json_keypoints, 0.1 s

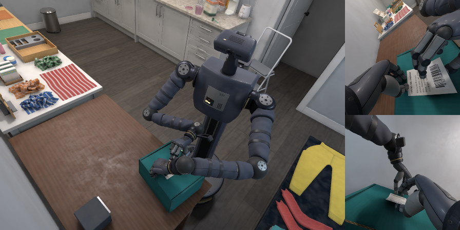R 467 -8 174, 76 11 -65, 65 -29 71, 34, tips 15 21 124, 24 69 125, 7 69 125, -10 41 61, -22 40 55. L 554 -32 154, 0 0 -100, -3 100 0, 13, tips 17 -33 124, 21 -61 125, 4 -61 125, -13 -62 122, -27 -64 109. Base. Camera 993 201 1057, -63 -32 -71, -55 83 11
{"right": {"points": [376.6, -21.1, 251.7, 450.0, 0.1, 155.3, 484.6, -15.6, 193.2], "thumb": [14.7, 20.7, 123.7], "index": [23.7, 69.4, 125.4], "middle": [6.6, 69.3, 125.0], "ring": [-10.2, 40.7, 60.6], "little": [-21.9, 39.6, 55.0]}, "left": {"points": [553.6, -31.6, 274.4, 553.3, -15.7, 154.4, 554.2, -48.4, 154.5], "thumb": [16.8, -33.1, 124.2], "index": [20.9, -61.1, 125.2], "middle": [4.2, -60.7, 124.9], "ring": [-12.8, -62.1, 121.7], "little": [-27.4, -63.7, 109.0]}, "base": [0.0, 0.0, 0.000]}

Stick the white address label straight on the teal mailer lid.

{"right": {"points": [363.2, -25.5, 254.5, 434.0, -1.3, 155.9, 473.2, -18.6, 198.3], "thumb": [15.4, 14.3, 123.2], "index": [23.7, 70.1, 125.4], "middle": [6.6, 70.0, 125.0], "ring": [-10.4, 40.1, 65.1], "little": [-20.7, 38.8, 58.4]}, "left": {"points": [553.6, -30.7, 272.3, 553.3, -14.3, 152.2, 554.2, -47.8, 152.3], "thumb": [14.5, -32.7, 125.2], "index": [20.8, -61.5, 124.7], "middle": [4.2, -60.9, 125.0], "ring": [-12.9, -62.1, 121.8], "little": [-27.5, -63.6, 109.0]}, "base": [-0.1, 0.0, 0.000]}
